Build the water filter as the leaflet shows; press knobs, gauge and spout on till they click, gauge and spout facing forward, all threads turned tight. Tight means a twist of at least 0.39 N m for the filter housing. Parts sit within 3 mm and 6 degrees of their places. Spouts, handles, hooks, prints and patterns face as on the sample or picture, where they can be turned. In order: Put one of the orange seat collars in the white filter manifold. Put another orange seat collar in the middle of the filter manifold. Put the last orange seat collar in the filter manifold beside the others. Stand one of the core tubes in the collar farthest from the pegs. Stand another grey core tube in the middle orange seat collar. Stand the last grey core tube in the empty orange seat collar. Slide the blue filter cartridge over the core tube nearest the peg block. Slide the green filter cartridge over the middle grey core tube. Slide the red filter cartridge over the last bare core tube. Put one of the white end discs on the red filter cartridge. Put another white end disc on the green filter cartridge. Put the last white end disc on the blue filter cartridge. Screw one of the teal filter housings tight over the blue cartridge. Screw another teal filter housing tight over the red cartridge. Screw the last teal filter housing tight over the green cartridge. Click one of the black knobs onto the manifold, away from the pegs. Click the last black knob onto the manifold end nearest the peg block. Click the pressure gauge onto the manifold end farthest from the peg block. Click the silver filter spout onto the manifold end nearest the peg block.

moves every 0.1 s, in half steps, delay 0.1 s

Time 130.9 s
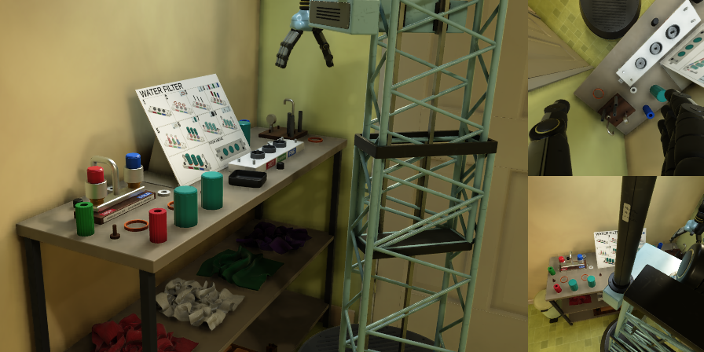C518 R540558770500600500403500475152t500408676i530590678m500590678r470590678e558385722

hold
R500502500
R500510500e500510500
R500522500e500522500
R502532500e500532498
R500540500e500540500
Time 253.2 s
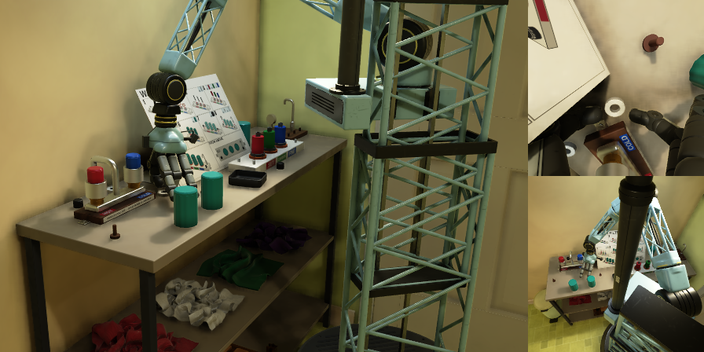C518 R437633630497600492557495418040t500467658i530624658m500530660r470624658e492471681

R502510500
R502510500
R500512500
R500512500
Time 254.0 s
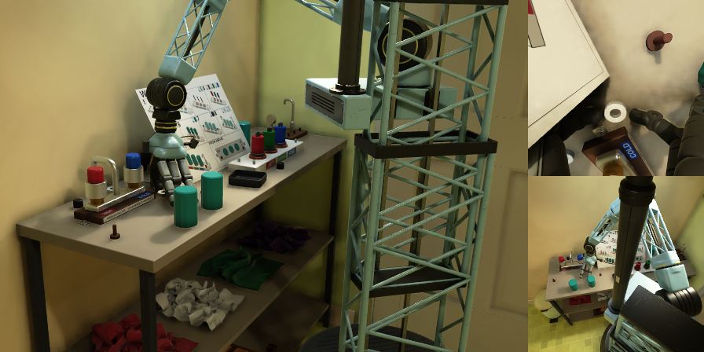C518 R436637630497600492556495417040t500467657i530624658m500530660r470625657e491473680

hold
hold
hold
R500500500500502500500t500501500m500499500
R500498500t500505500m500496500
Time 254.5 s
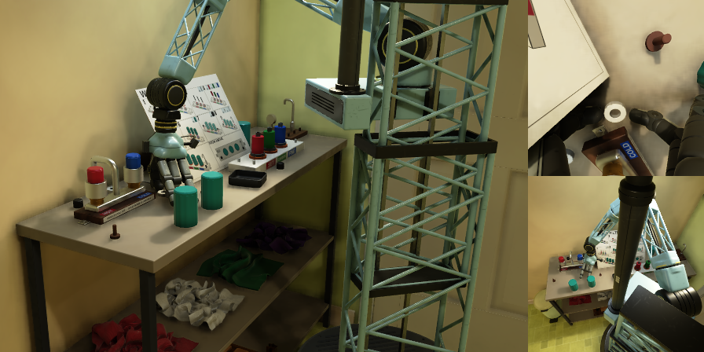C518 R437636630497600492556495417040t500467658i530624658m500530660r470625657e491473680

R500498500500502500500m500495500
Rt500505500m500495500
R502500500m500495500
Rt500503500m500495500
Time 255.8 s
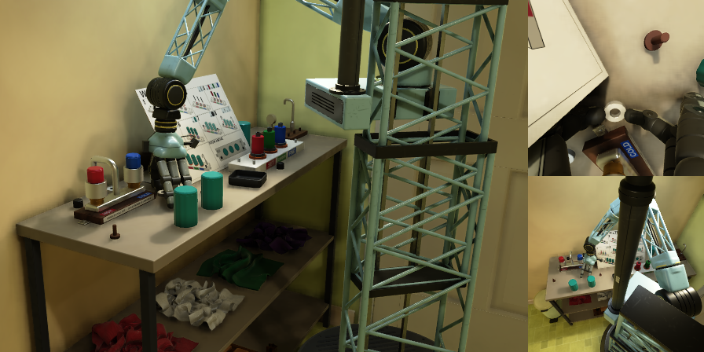C518 R437636630497600492555495417027t500472657i530614666m500523659r470612667e491473680

R497458492504494498500t500504499i500503498m500496499
R495434487506492497500i500502498m500495499r500496503
R496412483506494497500t500505499i500501499m500494498r500494504
R502400482t500505498i500499501m500492497r500493504
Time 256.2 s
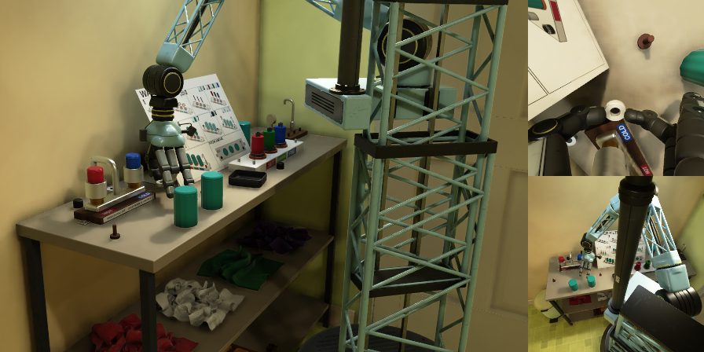C518 R436626628498600495558497419027t500473658i530612667m500523660r470609669e493468679

R519392494500502500500t500506498i500499500m500491497
R541394513496504502500i500499500m500490496r500494503
R563416545494504503500i500498501r500494503
R578444575494502501500i500493504r500493503
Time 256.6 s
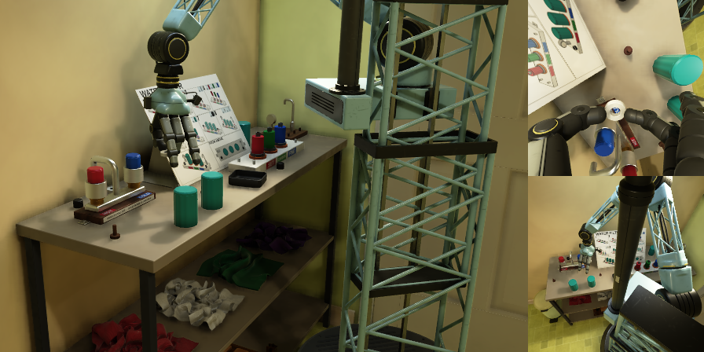C518 R441603629497600495557497418026t500473658i530609669m500523660r470601673e505453681

R582468596i500492505
R579480604
R577488605498498498500i500495502
R576492607
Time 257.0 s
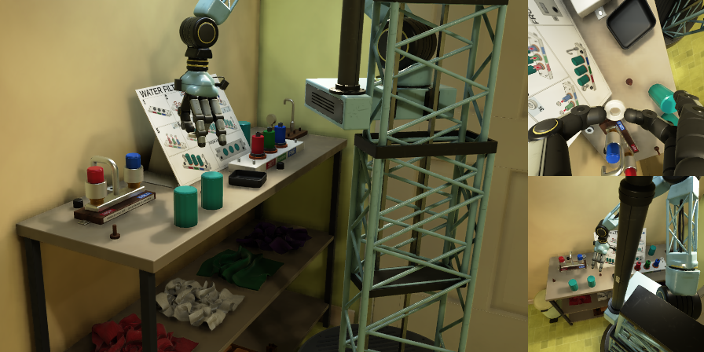C518 R458596648496600493557496418026t500473658i530602674m500522660r470596676e523440692

R576496609
R574496607i500495502r500499501
R574498607
R574500607
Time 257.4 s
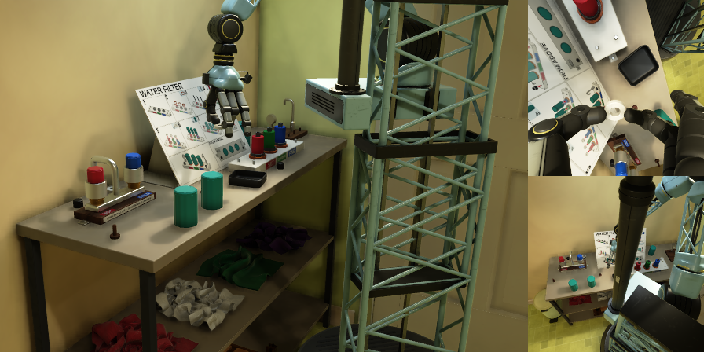C518 R474595671496600492558495418026t500473658i530597675m500522660r470595676e541435704

R572506607
R569512602
R564520592
R557526579
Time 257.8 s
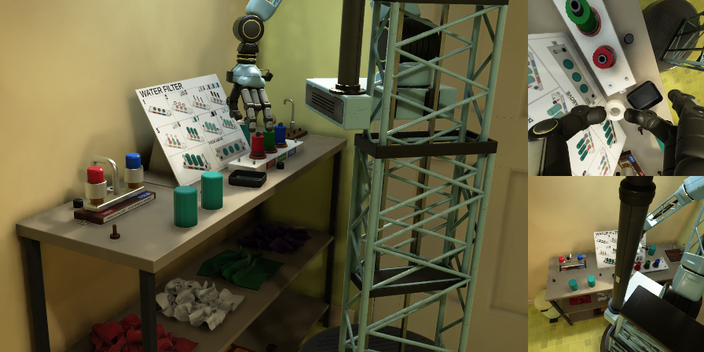C518 R490597693496600492558495418026t500473658i530595676m500522660r470595676e557434714

R543528563
R533528546
R521522531
R512514517
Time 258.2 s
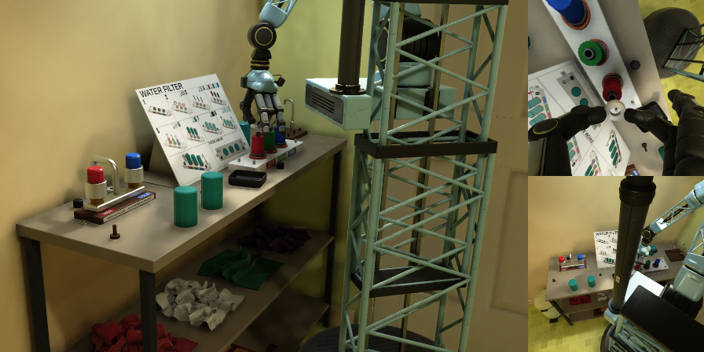C518 R499603705497600491557495418026t500473658i530595676m500522660r470595676e564437721

R505508509
R504504504
hold
hold
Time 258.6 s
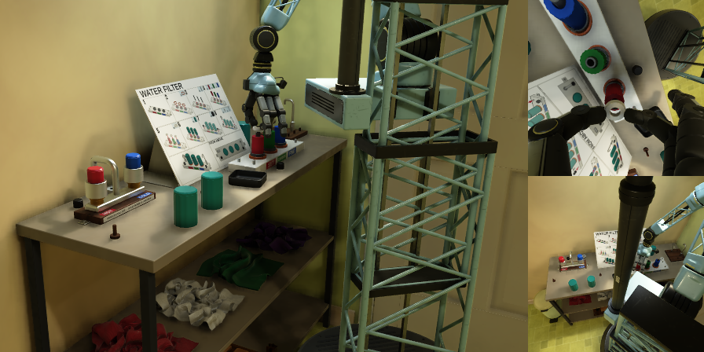C518 R500604707497600492557495418026t500473658i530595676m500522660r470595676e565438722

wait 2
R500502500
R500506500502500500500
R500510500
R500510500
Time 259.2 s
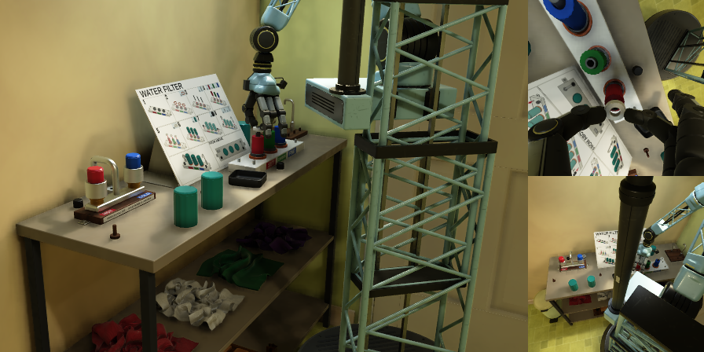C518 R500605707497600492557496418026t500473658i530595676m500522660r470595676e564438722

R502510500
R502510500
R500510498
R500510500
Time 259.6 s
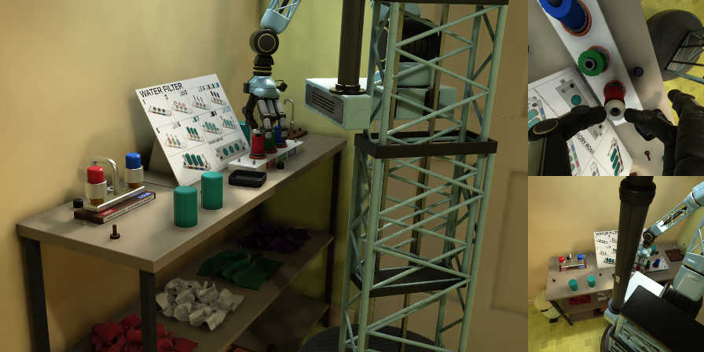C518 R500607707497600493557496418026t500473658i530595676m500522660r470595676e562439722

R500510500
R500510500
R500508500
hold
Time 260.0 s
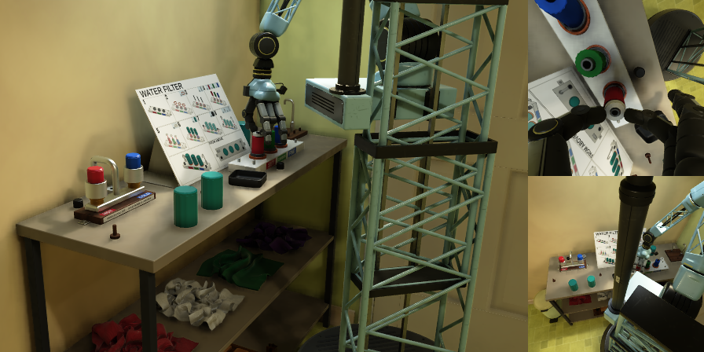C518 R500610707497600493557496418026t500473658i530595676m500522660r470595676e560440723

hold
R500500500500502500500t500505498m500493497
Rt500502499m500498499
R500500500500504500500t500499500m500501500
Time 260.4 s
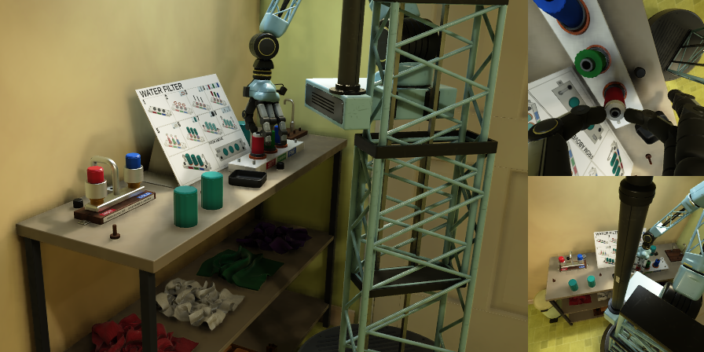C518 R500610707497600493557496418026t500473658i530595676m500523660r470595676e559440723

hold
Rt500498500m500501500
Rt500498500m500502500
Rt500496500m500504500
Rt500494500i500514493m500507500r500515492
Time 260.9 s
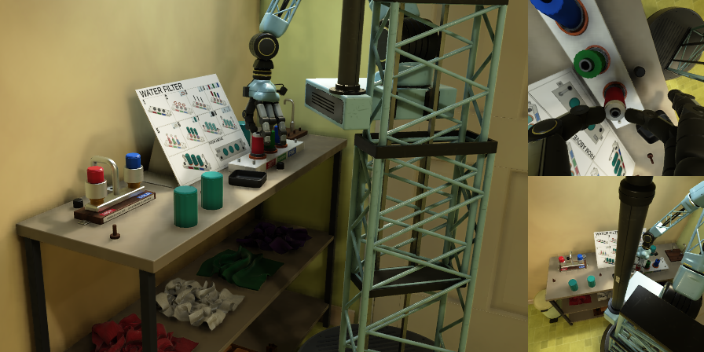C518 R500610707497600493556496417029t500472658i530595676m500524660r470595676e559440722

Rt500496500i500520489r500517491
Ri500522486r500520487
Ri500516489r500516489
R500494500i500511491r500513490
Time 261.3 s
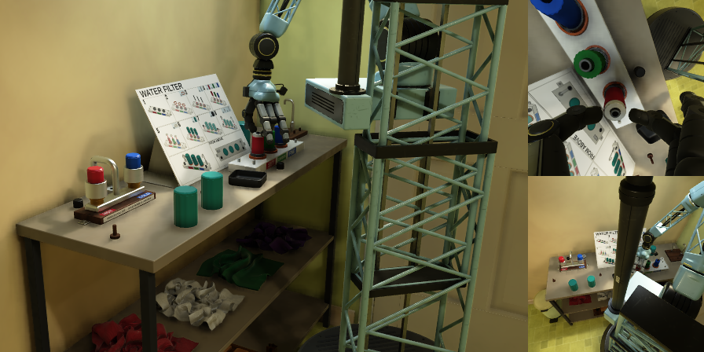C518 R500610707497600493556496417039t500467658i530610669m500530660r470608669e559440722

R500484498i500506495
R495464493500502500500i500502498r500503497
R484434484500508500500r500503497
R465418468500516500500i500505496r500504496
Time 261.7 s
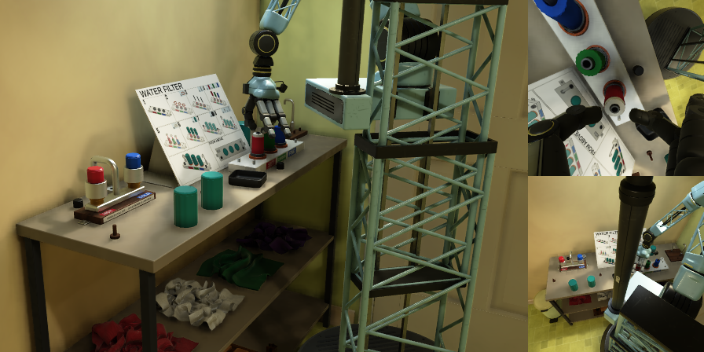C518 R500606707496600493555496417041t500467658i530621661m500531661r470622660e562438721

R444420447500524502500
R425432433500532502500i500503497
R416444424502534502500
R415454420502534502500
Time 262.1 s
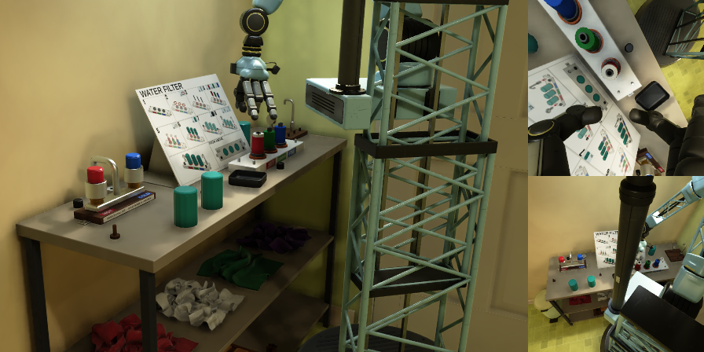C518 R489590697494600494540497408041t500467658i530624657m500531661r470622660e563429709

R413460420500536502500
R412466422500536504500
R414470422502532504500
R413470420502530502500
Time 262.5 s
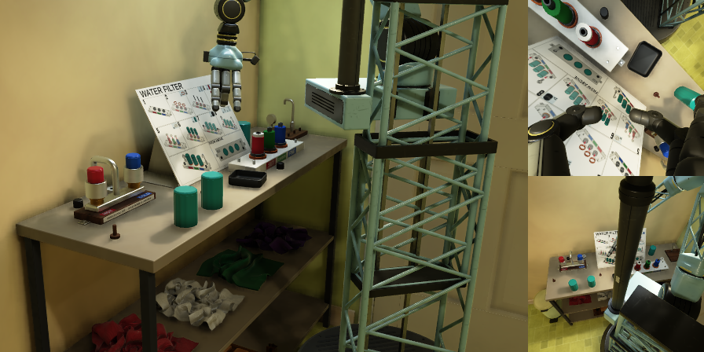C518 R472582683493600497517498402041t500467658i530625657m500531660r470622660e551425696

R411470419500530502500
R409474419500530502500
R409474419502528502500
R405476419504524502500
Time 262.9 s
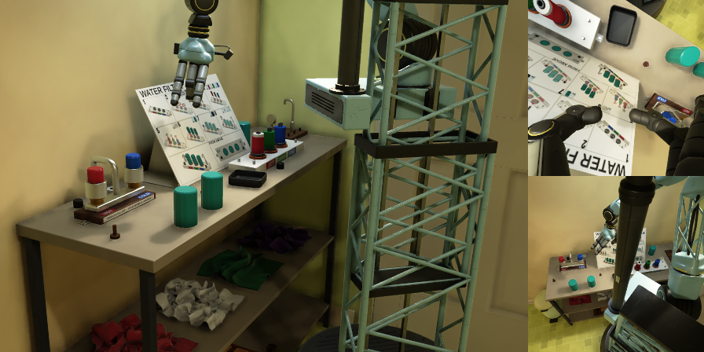C518 R450575664491600500491499400041t500467658i530625657m500531660r470622660e539427685

R404480421504518502500
R408486427508512501500
R410494439516506500500e425542451
R414500446522502499500
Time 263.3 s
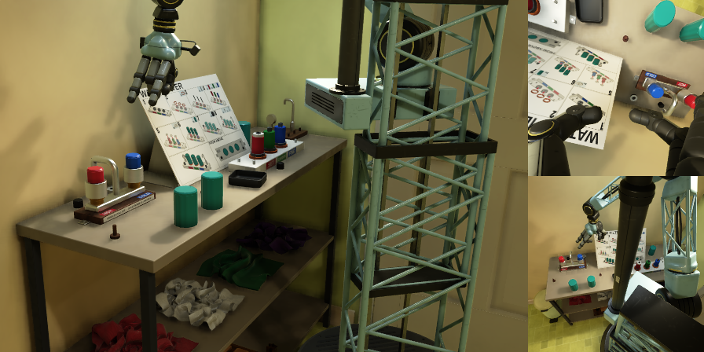C518 R430571648492600505476503403041t500467658i530625657m500531660r470622660e524433674

R422512461528496497500
R434524478534492498500
R443534491539490496500
R451552508543490497500
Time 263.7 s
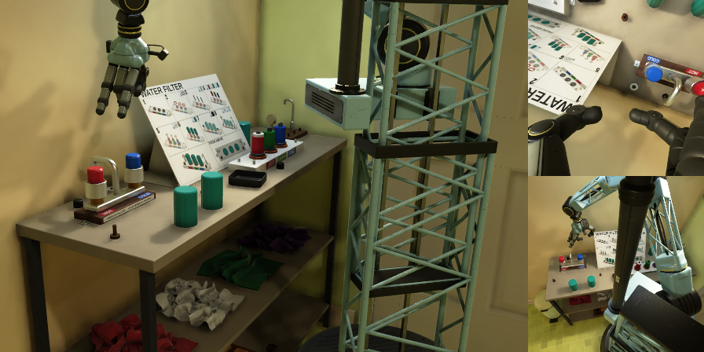C518 R413573639495597524478522405041t500467658i530625657m500531660r470622660e507444661

R457570521544492499500
R471580527536494504500
R485580526523498507500
R497582526507504511500
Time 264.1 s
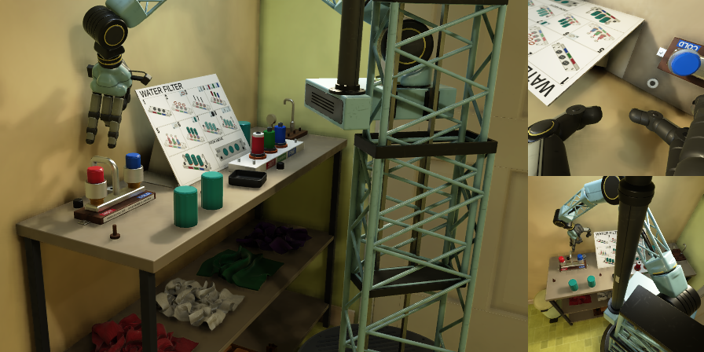C518 R403587643495586550483549414041t500467658i530625657m500531660r470622660e494458646

R502584518494508513500
R505584513482508514500
R506584505472508513500
R504578496464508512500
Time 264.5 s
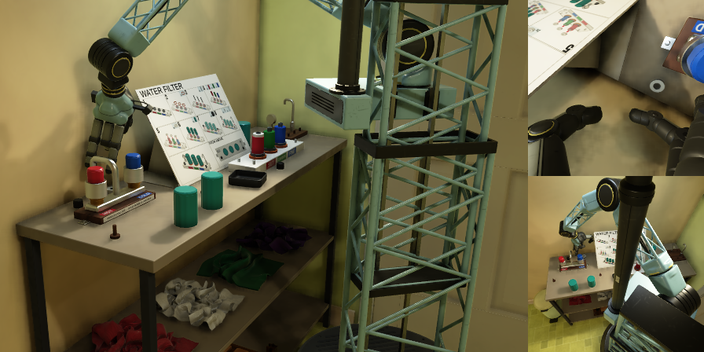C518 R403605646490587549475546415041t500467658i530625657m500531660r470622660e489466645

R501572488460506512500
R498562482459504509500e493522576
R495554475461504508500e493528576
R493544475467504504500
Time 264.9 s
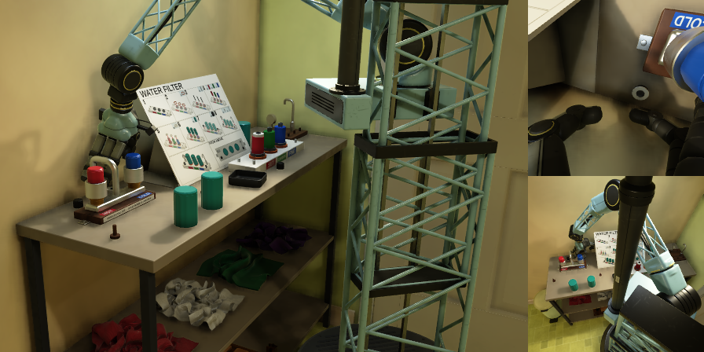C518 R403620643485595526467520408041t500467658i530625657m500531660r470622660e487470657

R491534473472502501500
R491522477478500499500
R492516485482500500500
R495510487488502501500
